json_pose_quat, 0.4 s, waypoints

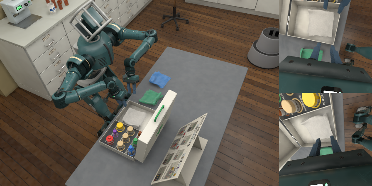R 397 -246 134, 24 11 -96, -97 2 -24, 32. L 395 -122 131, 23 -41 -88, -97 0 -25, 32. Base. Camera 1072 -1016 1343, -38 55 -74, 87 49 -8
{"right": {"position": [0.397, -0.246, 0.134], "rotation": [0.125, -0.697, 0.704, -0.048], "gripper": 0.032}, "left": {"position": [0.395, -0.122, 0.131], "rotation": [0.059, 0.667, -0.705, 0.234], "gripper": 0.032}, "base": [0.000, 0.000, 0.000]}

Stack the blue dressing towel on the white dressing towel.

{"right": {"position": [0.397, -0.108, 0.142], "rotation": [0.092, -0.698, 0.710, -0.009], "gripper": 0.036}, "left": {"position": [0.394, 0.011, 0.141], "rotation": [0.093, 0.676, -0.703, 0.199], "gripper": 0.036}}
